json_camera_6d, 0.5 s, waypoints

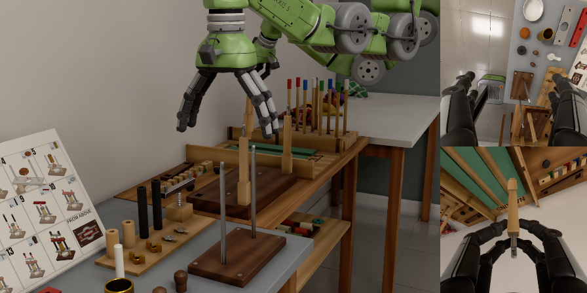R 96 -219 1728, -31 69 66, -83 14 -53, 11, tips 18 -14 146, 18 14 146, -18 4 145, -18 -5 145. L 12 -35 860, 2 96 26, -92 -9 38, 126, tips 18 74 147, 18 -74 147, -18 -74 147, -18 74 147. Base. Camera 1301, -2 -96 -26
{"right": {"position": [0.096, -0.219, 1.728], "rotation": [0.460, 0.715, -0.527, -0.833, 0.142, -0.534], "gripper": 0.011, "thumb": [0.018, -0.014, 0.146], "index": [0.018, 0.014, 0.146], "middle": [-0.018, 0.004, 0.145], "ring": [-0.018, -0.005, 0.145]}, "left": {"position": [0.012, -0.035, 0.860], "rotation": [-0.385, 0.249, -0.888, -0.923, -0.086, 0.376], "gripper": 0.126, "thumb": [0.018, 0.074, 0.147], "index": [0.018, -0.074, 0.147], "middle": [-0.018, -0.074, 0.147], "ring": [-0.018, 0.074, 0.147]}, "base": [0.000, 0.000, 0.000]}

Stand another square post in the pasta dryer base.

{"right": {"position": [0.012, -0.154, 1.557], "rotation": [0.676, 0.632, -0.378, -0.630, 0.231, -0.741], "gripper": 0.000, "thumb": [0.018, 0.015, 0.129], "index": [0.018, -0.028, 0.118], "middle": [-0.018, -0.032, 0.117], "ring": [-0.018, 0.031, 0.117]}, "left": {"position": [0.012, -0.035, 0.860], "rotation": [-0.385, 0.250, -0.888, -0.923, -0.087, 0.376], "gripper": 0.126, "thumb": [0.018, 0.074, 0.147], "index": [0.018, -0.074, 0.147], "middle": [-0.018, -0.074, 0.147], "ring": [-0.018, 0.074, 0.147]}, "base": [0.000, 0.000, 0.000]}
